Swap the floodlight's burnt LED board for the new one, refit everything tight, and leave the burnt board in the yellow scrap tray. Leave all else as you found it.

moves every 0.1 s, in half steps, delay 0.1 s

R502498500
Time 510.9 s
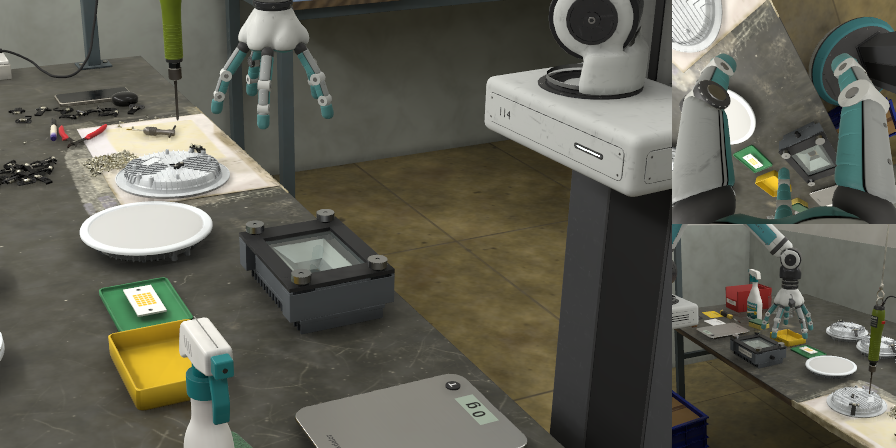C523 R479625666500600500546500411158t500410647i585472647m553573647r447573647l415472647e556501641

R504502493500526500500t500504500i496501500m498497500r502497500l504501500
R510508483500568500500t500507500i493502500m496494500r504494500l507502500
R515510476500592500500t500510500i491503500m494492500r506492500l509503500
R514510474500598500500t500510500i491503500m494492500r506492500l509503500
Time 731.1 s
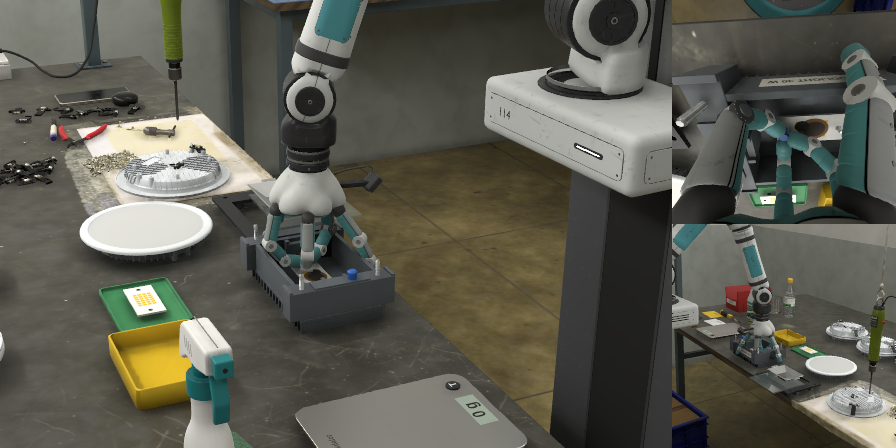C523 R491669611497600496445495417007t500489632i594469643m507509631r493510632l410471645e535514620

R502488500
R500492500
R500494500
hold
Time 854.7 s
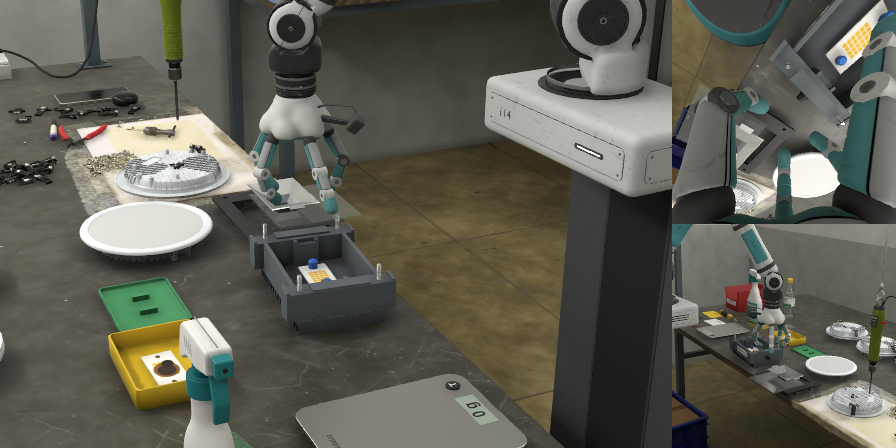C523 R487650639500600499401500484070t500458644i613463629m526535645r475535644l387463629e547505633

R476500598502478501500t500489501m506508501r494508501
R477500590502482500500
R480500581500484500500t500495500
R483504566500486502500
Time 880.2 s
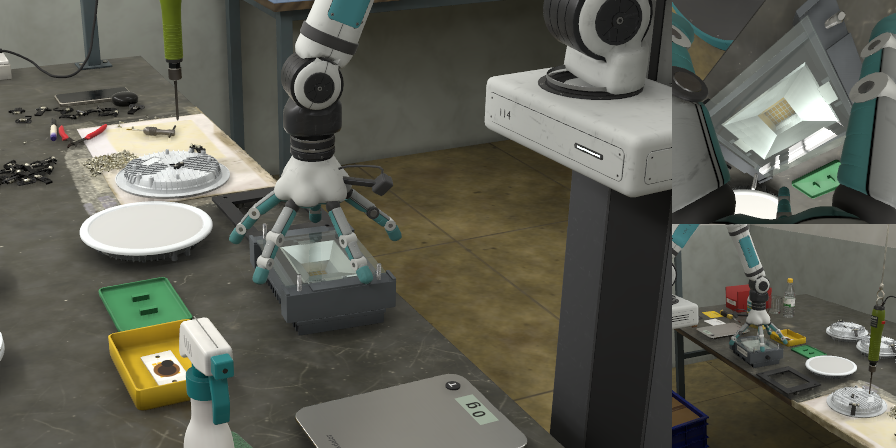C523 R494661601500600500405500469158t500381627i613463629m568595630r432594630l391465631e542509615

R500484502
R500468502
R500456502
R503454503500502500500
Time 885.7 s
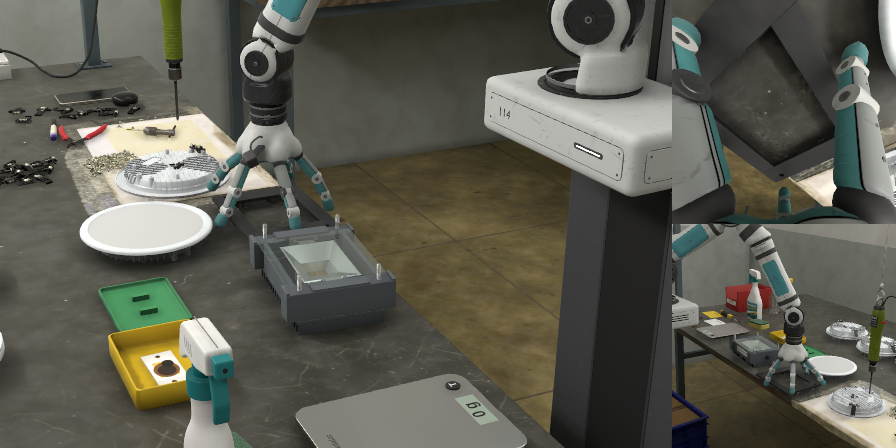C523 R475673675500600500461500592158t500384630i596469642m569595629r432594630l409470644e528525655

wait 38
Ri502499499l508503502
Ri500500499l515505505
Ri497501502l515505505
Ri492503504l515505503
Ri489503505l517505503
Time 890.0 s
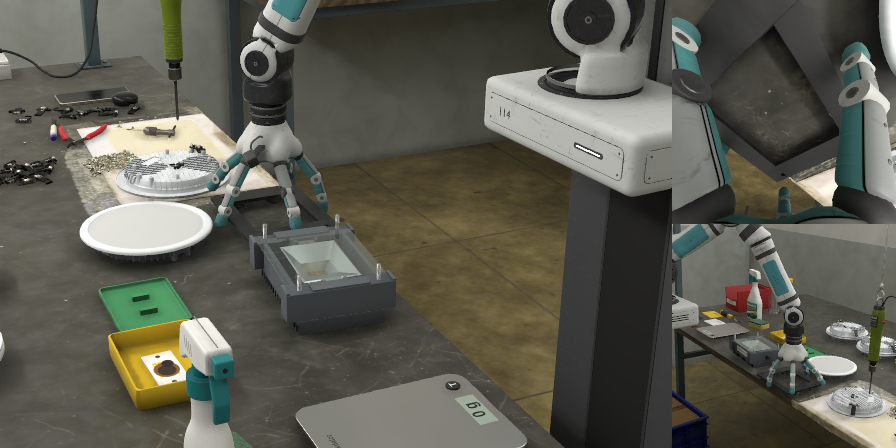C523 R475673675500600500461500592158t500384630i596469643m569595629r432594630l419474647e528525655

Ri493502503l518505502
Ri492502503l519505502
Ri488502504l521504501
Rl522503501
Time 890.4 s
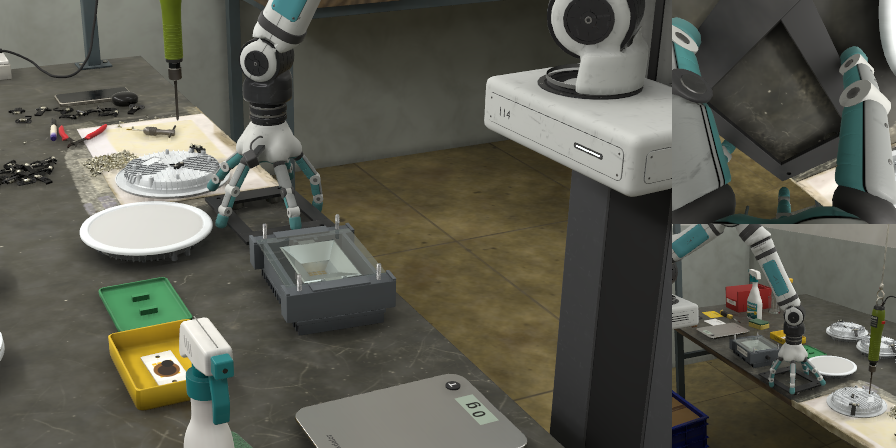C523 R475673675500600500461500592158t500384630i593471644m569595629r432594630l429479649e528525655

Rl522501501
Rl523500500
Rl523499500
hold
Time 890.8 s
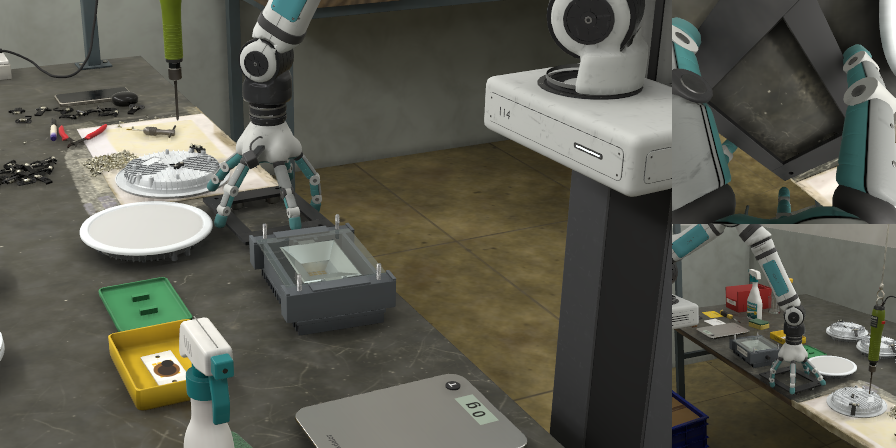C523 R475673675500600500461500592158t500384630i595471642m569595629r432594630l432479649e528525654

Ri492501503l491498500
Ri485502506l493500501
Rl494501501
Ri488502504l495500501
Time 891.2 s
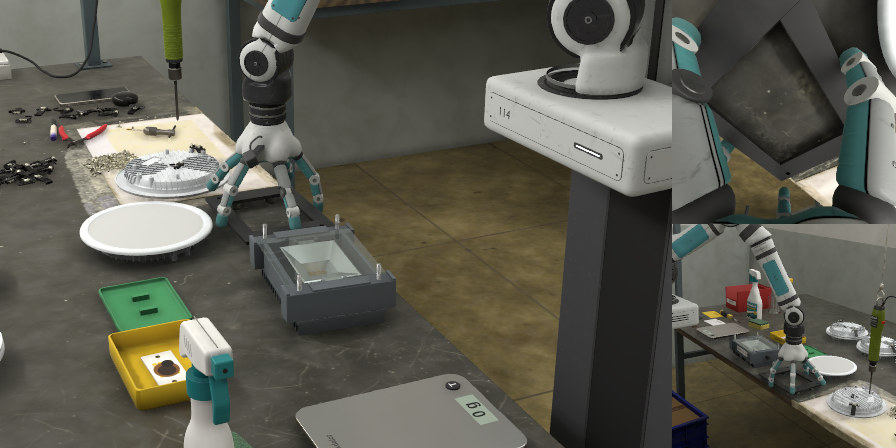C523 R475673675500600500461500592158t500384630i592471643m569595629r432594630l426477649e528525654

Ri490502503l497499501
Ri490502503l497496500
Ri490502503l495493498
hold
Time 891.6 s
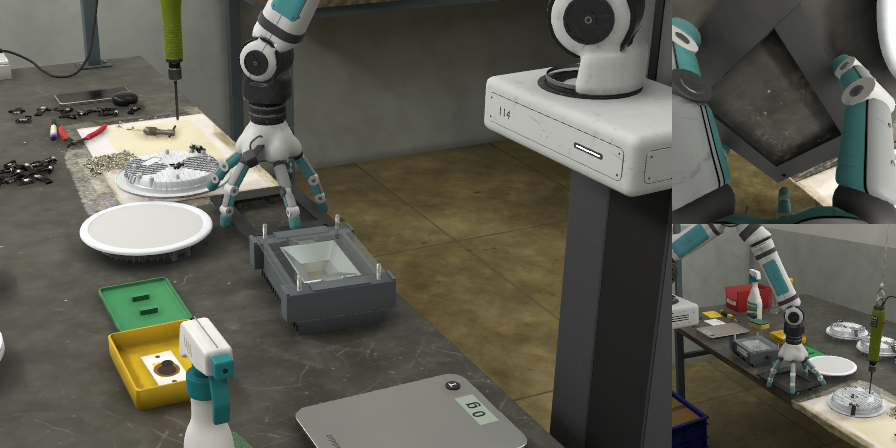C523 R475672675500600500461500592158t500384630i584473646m569595629r432594630l417475649e528525654

hold
hold
hold
Ri489504501l500501499
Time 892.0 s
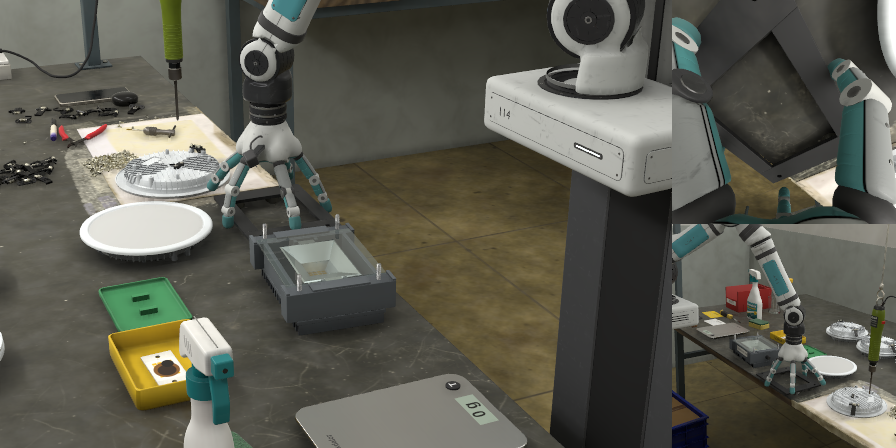C523 R475673675500600500461500592158t500384630i580474647m569595629r432594630l413470647e528525655

Ri487505502l501502499
Ri489504502l503502500
Ri493501501l506501502
Ri495499501l507501503
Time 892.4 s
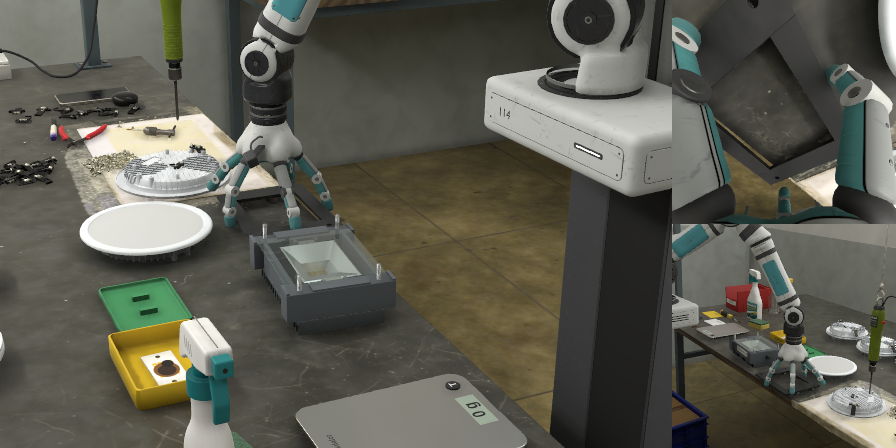C523 R475673675500600500461500592158t500384630i575477648m569595629r432594630l410471644e528525655

Ri496499501
hold
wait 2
Ri510497498l495499498
Ri511497498l493498496
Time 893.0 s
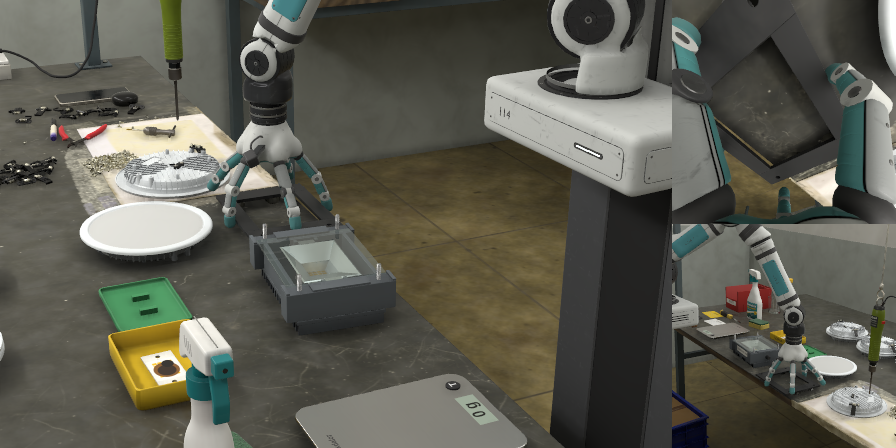C523 R475673675500600500461500592158t500384630i576476648m569595629r432594630l411472645e528525655

Ri511496497l492497495
Ri510497497l498499499
Ri506498498l502500501
Ri503499499l504501502
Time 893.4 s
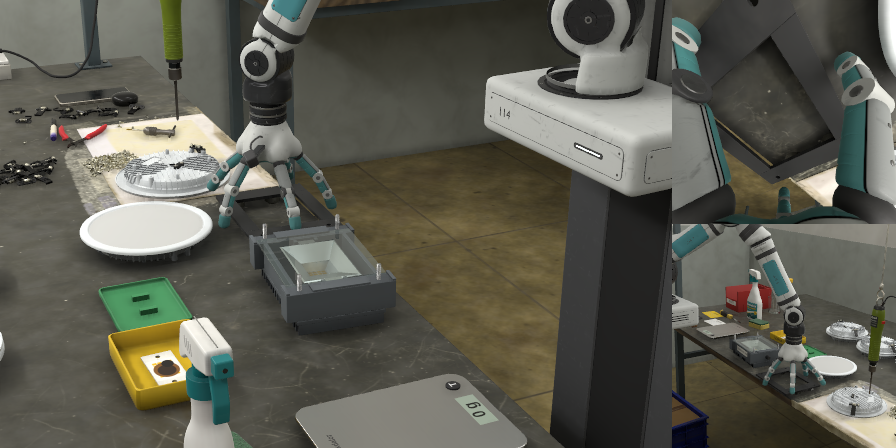C523 R475673675500600500461500592158t500384630i587472645m569595629r432594630l404470641e528525655

hold
hold
hold
R505500505500502500500
R511500510500504500500
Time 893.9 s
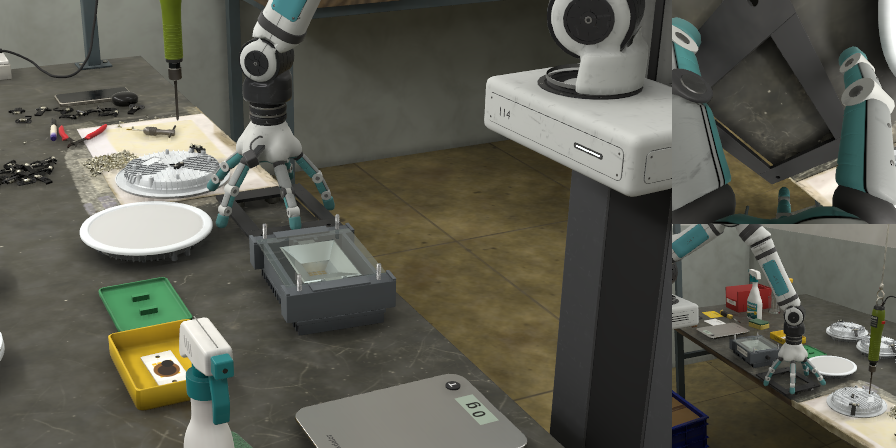C523 R475673675500600500461500592158t500384630i592471644m569595629r432594630l408470643e528525655

hold
hold
hold
Ri493502502l510503503
Ri486504505l518506506
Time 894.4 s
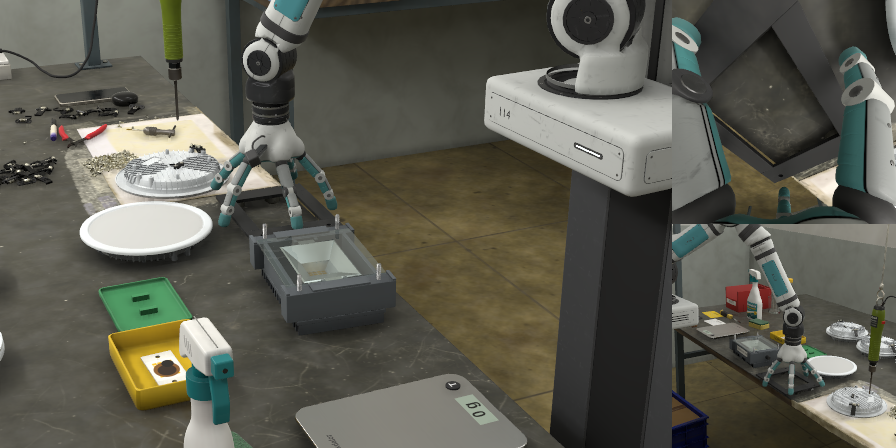C523 R476673677500600500462500593158t500384630i592471644m569595629r432594630l408470643e528525655

Ri486504505l518505505
Ri486504503l516505503
Ri484504503l521506504
Ri483504504l526507504
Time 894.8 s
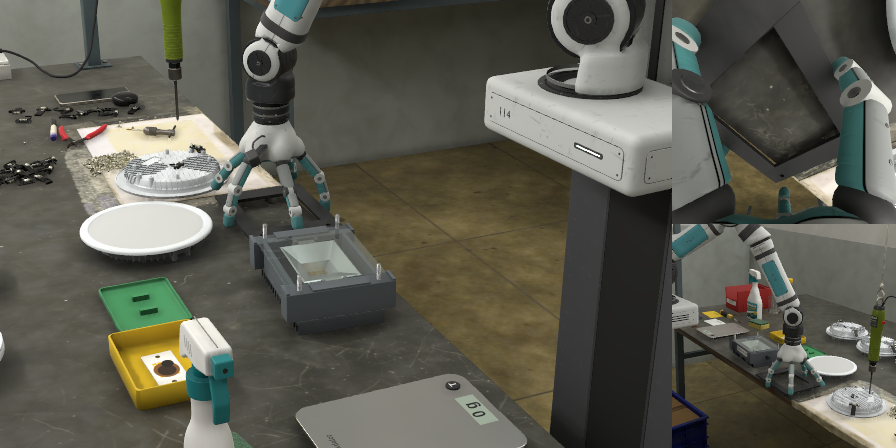C523 R476673676500600500462500593158t500384630i583475647m569595629r432594630l420475647e528525655

Rl527504504
Ri483502504
Rl524502503
Ri481502505
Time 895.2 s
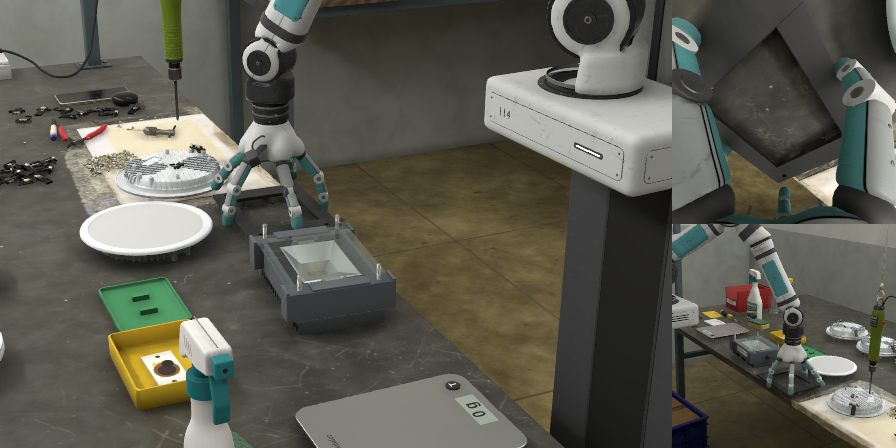C523 R476673677500600500462500593158t500384630i585476646m569595629r432594630l422477648e528525655

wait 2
R502478501
R502456500
R505432495500502500500
R507416486
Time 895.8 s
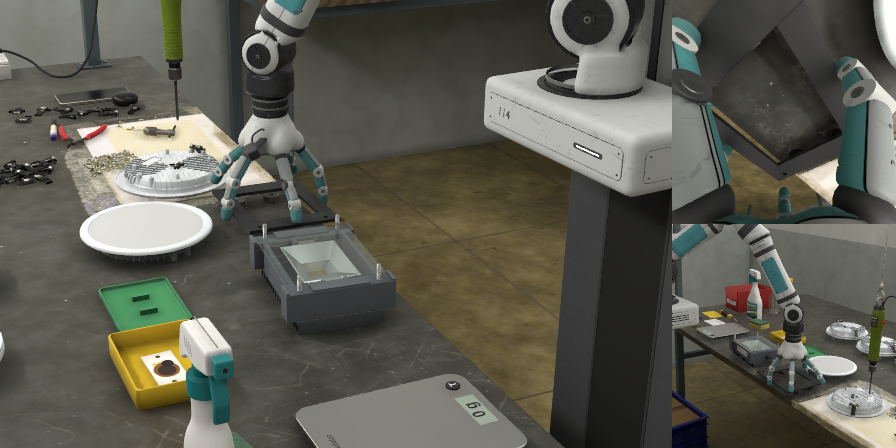C523 R476669677500600500462500593158t500384630i586475646m569595629r432594630l423477648e530522654

R509416469500502500500
R515428451500502500500
R522448429500502500500
R526468413498504500500
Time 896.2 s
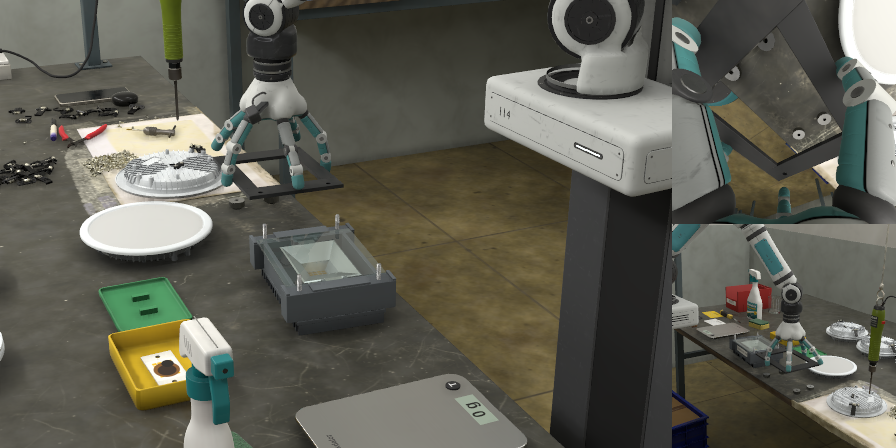C523 R478652670500600501464499593158t500384630i586475646m569595629r432594630l423477648e540512648

R528484403
R529494400500502498500
R531498398500502498500
R529498398498504500500
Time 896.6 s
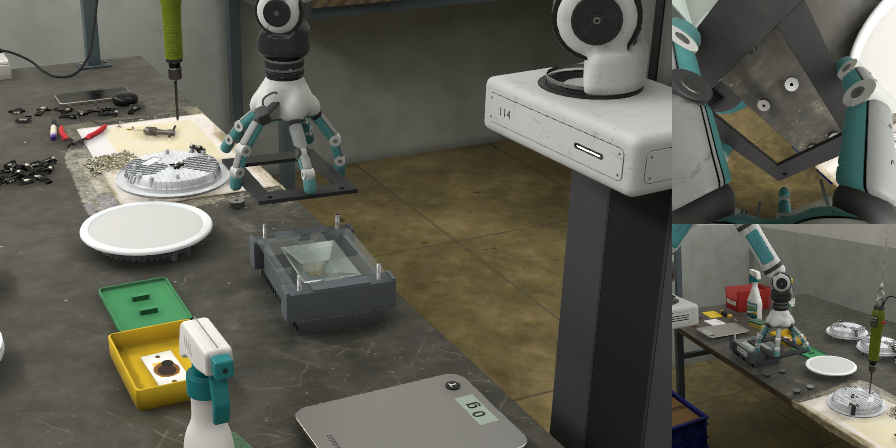C523 R484648650500600501466499594158t500384630i586475646m569595629r432594630l423477648e546506638

R529498400
R529496400498502500500
R528498405498502500500
R526500413498502499500
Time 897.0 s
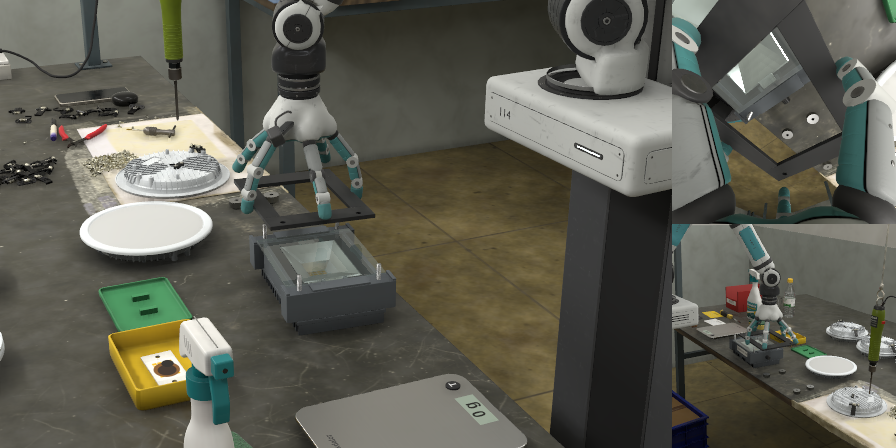C523 R490648627500600501468499595158t500384630i586475646m569595629r432594630l423477648e550503628

R523502426498502499500
R518504440498502500500
R512508458498502500500
R508512475
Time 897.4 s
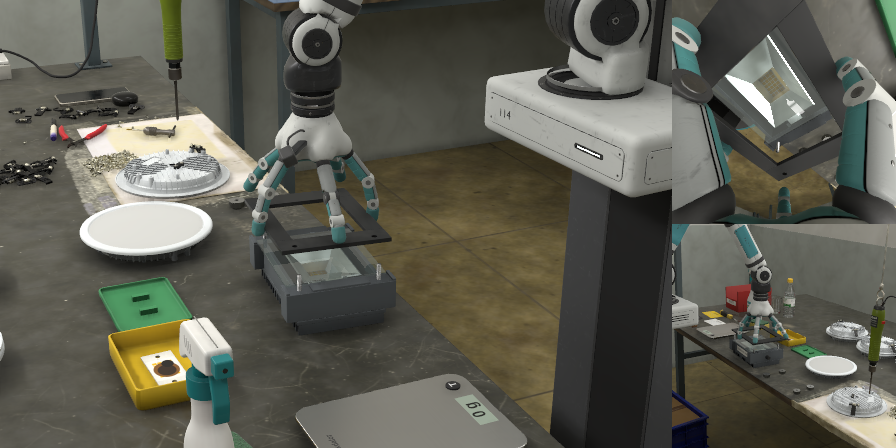C523 R495649610500600501470499595158t500384630i586475646m569595629r432594630l423477648e552503621

R505514488
R503512497
R500506502
hold
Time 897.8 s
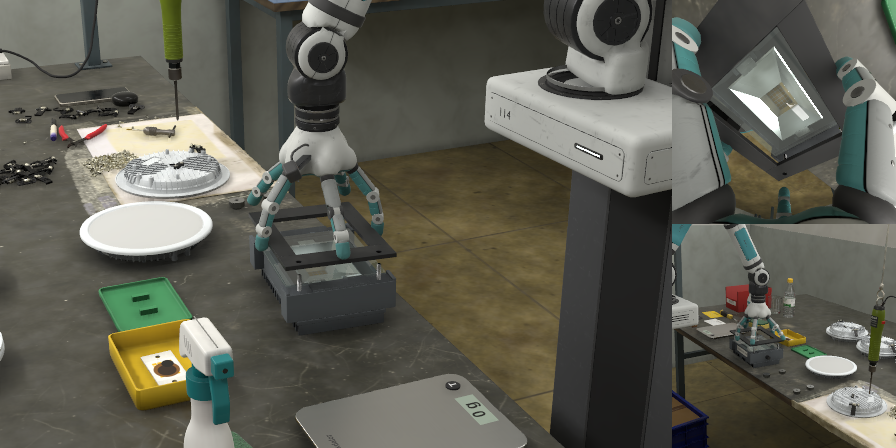C523 R496653606500600500470500596158t500384630i586475646m569595629r432594630l423477648e549504619

hold
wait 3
R501498504
hold
hold
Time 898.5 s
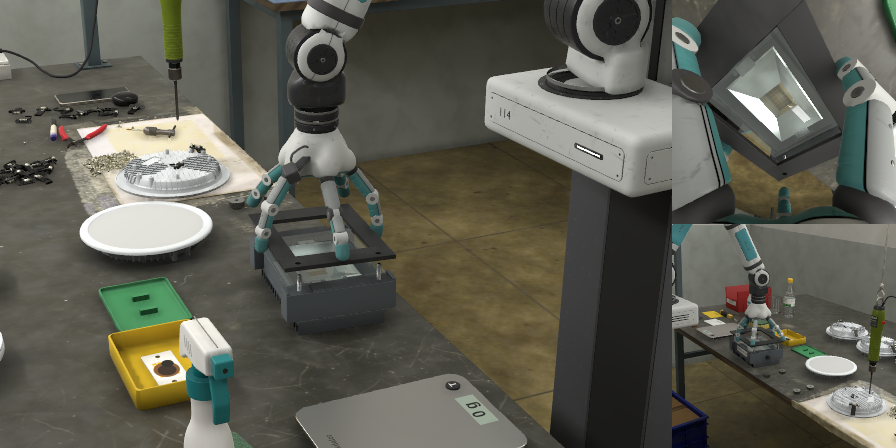C523 R496653606500600500470500595158t500384630i586475646m569595629r432594630l423477648e549504619

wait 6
R502498501
R502502501
R502506500
R502506500
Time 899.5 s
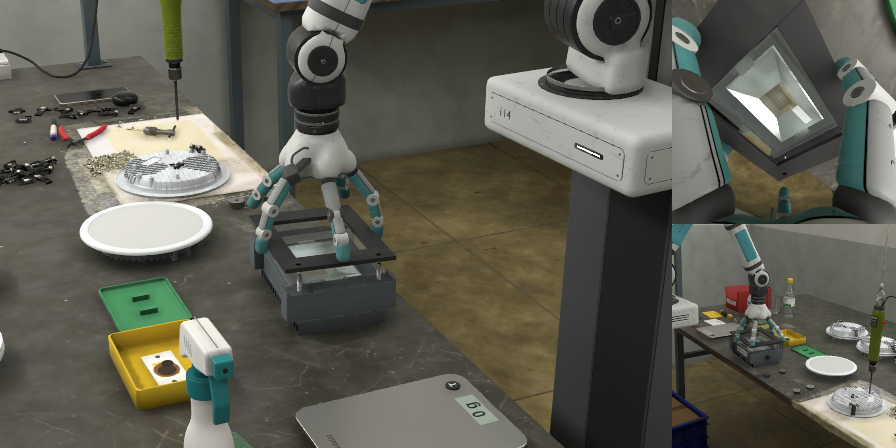C523 R496654607500600500470500596158t500384630i586475646m569595629r432594630l423477648e549505619

R502506501
R502506501
R502506501
R502506500
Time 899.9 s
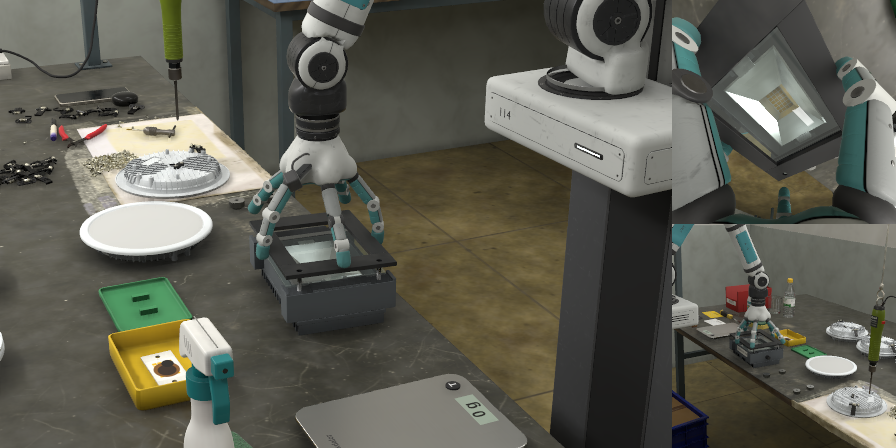C523 R496656606500600500470500595158t500384630i586475646m569595629r432594630l423477648e547505619

R502506501
R502506501
R500506502
R500506502
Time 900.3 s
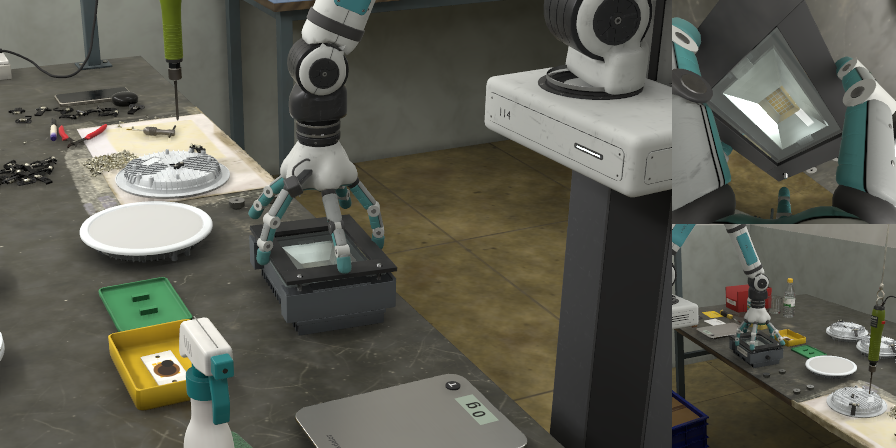C523 R496658606500600500470500595158t500384630i586475646m569595629r432594630l423478648e546506618

R500506502
R502506500
R502504500
hold
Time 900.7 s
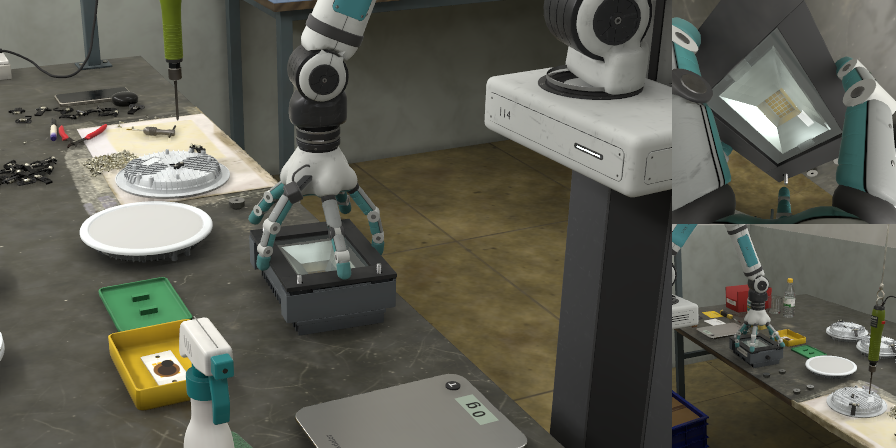C523 R496660606500600500470500595158t500384630i586475646m569595629r432594630l423478648e544508618

hold
Rt500498498i502499499l499499501
Rt500500499i511496494l490497498
R500498502i516494491l489496497
Rt500501501i513495493l488495496
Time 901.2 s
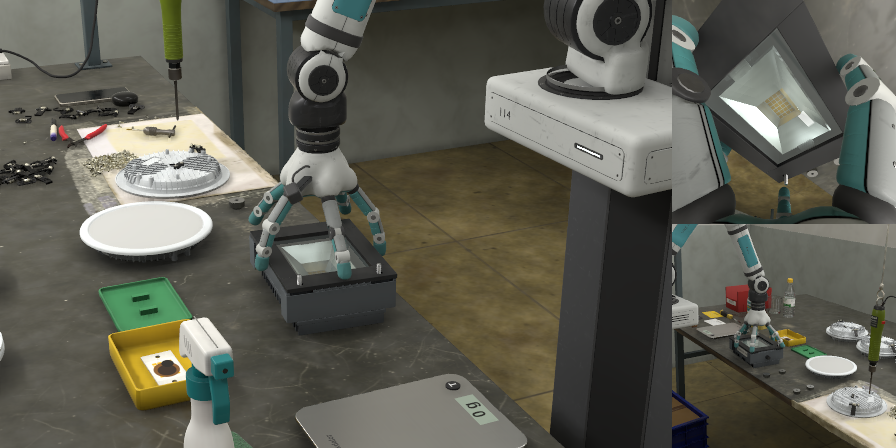C523 R496660606500600500470500595158t500383629i591474643m569595629r432594630l417476647e544508618

R500500502i501498500l491495496
Ri494500504l496497498
Ri492501505
Ri495500503l501499500
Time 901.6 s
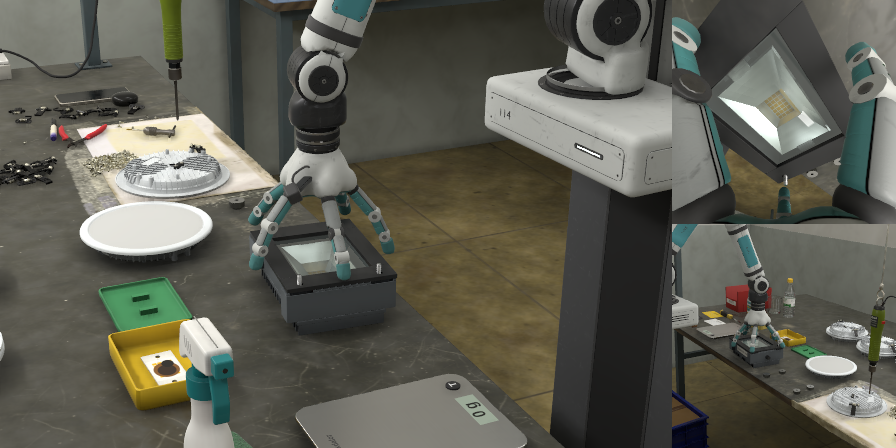C523 R496660606500600500470500595158t500384630i596470641m569595629r432594630l408471643e543508618

hold
hold
R502488501
R502476501
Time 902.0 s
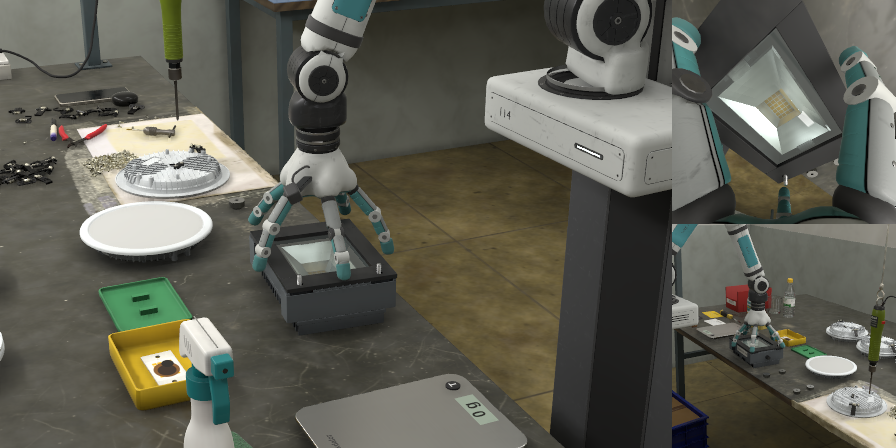C523 R496660606500600500470500595158t500384630i592470643m569595629r432594630l409470643e544508618

R502466501
R501464504500498500500
R501468512500486500500
R500478525500468500500
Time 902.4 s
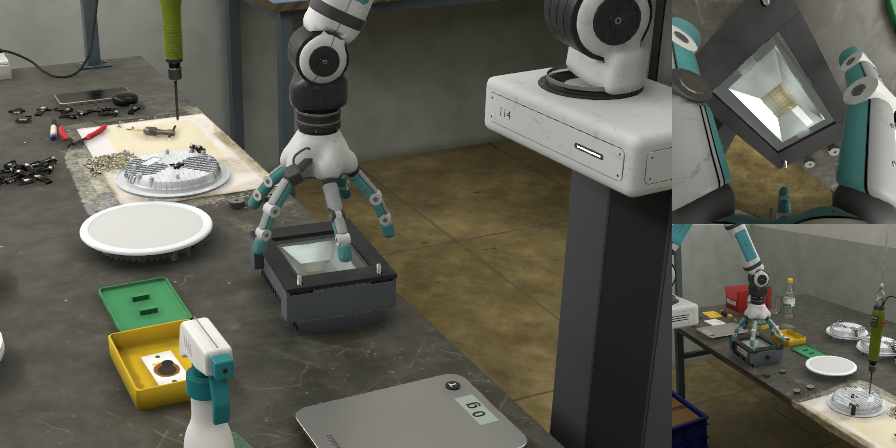C523 R496653607500600500468500595158t500384630i592470643m569595629r432594630l409470643e549504619

R500486543500450500500
R498490560500436500500
R498492570500426500500
R500496576500422500500
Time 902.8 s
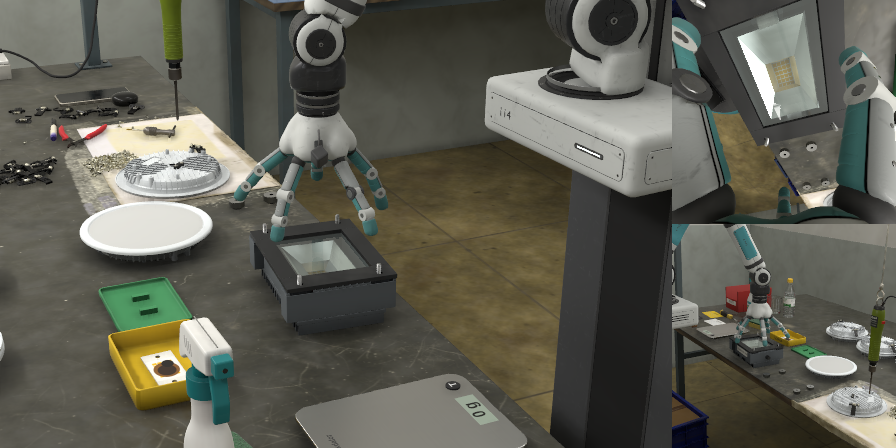C523 R496650617500600500433500574158t500384630i592470643m569595629r432594630l409470643e552502624

R500498576500422500500
R499498574502420500500
R499500574502420500500
R500500576500420500500
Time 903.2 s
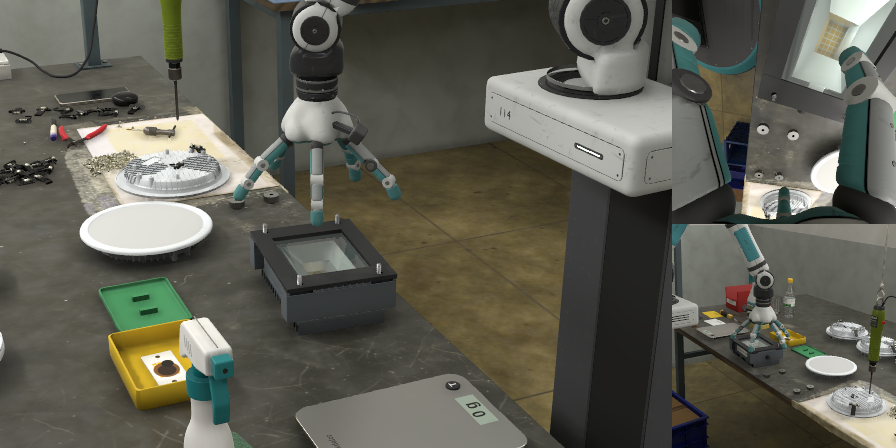C523 R495650634500600500403500523158t500384630i592470643m569595629r432594630l409470643e552502630

R499498574500420500500
R499498566502428501500
R499498556502440501500
R500498543500454500500
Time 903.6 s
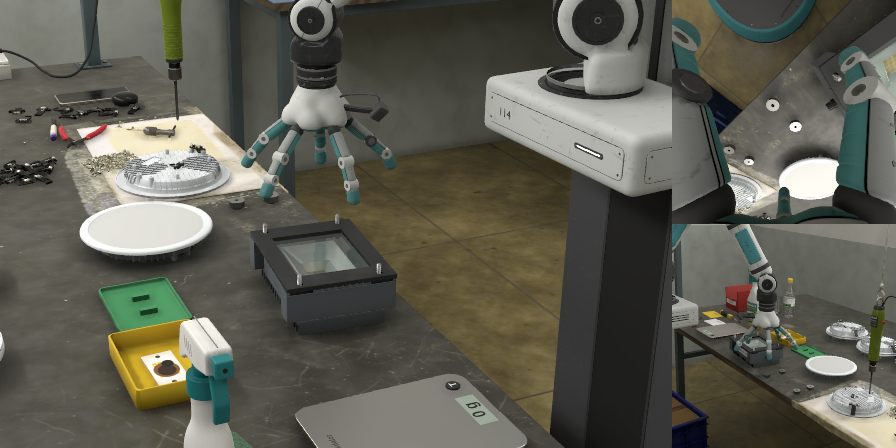C523 R495650647500600499404500473158t500384630i592470643m569595629r432594630l409470643e551503637

R501500531500468500500
R500500516502484500500
hold
hold
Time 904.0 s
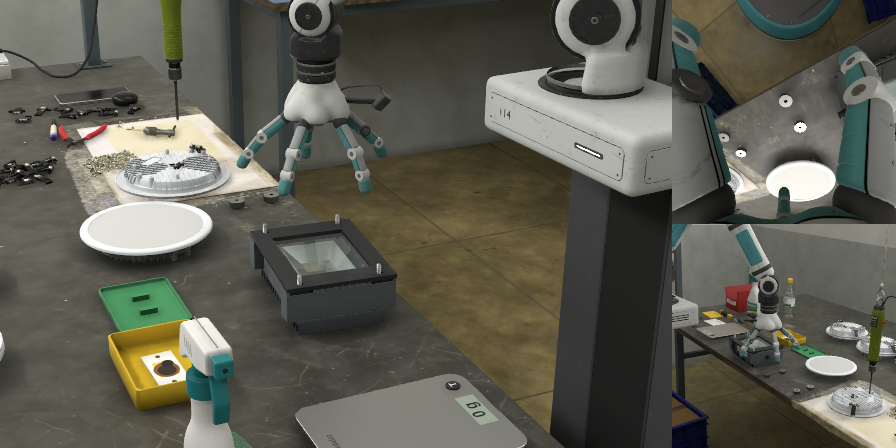C523 R495650654500600500414500449158t500384630i592470643m569595629r432594630l409470643e551503640

R502498500500500502500
hold
R502498500500500500500
hold
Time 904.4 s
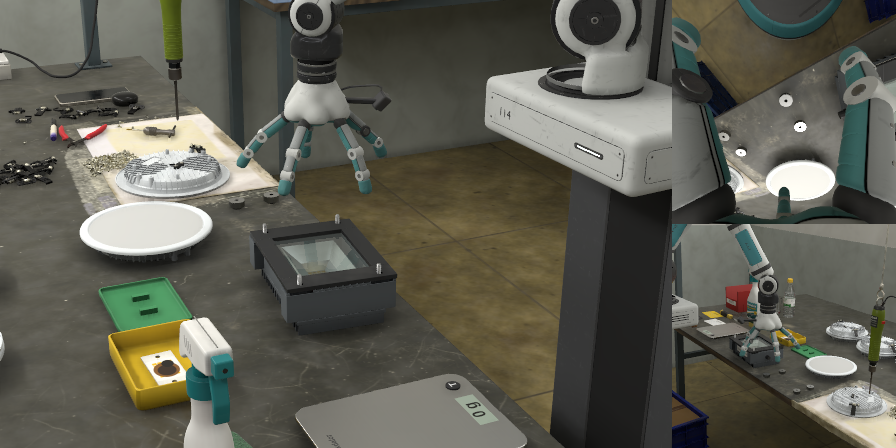C523 R495650654500600500414500449158t500384630i592470643m569595629r432594630l409470643e551503640

hold
Rt500503503i499500501m498497503r501498503l500500501
Rt500512509i497501502m493490509r506491509l502501502
Rt500520514i495502503m488483514r512483514l505502503
Rt500521513i494502503m487481514r514481514l506502503
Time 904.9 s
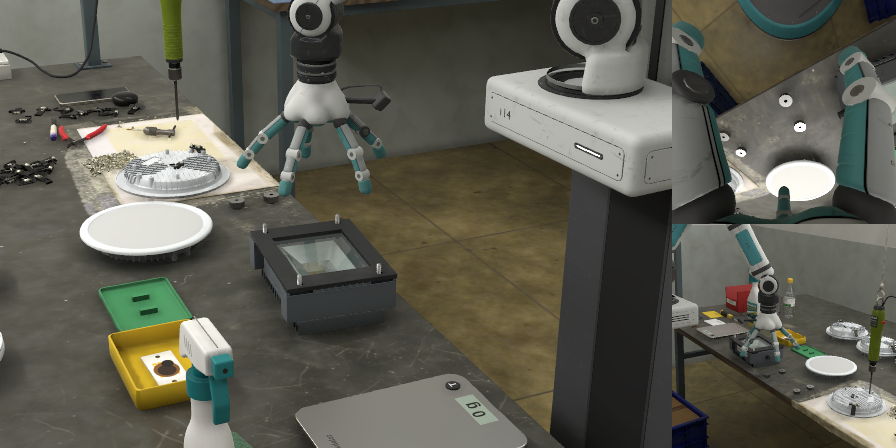C523 R495650654500600500414500449158t500388633i591470644m567592632r433592633l409470644e551503640

Rt500516509r510486509
Rt500507504m494492505
Rt500503501i499500500l501500500
hold
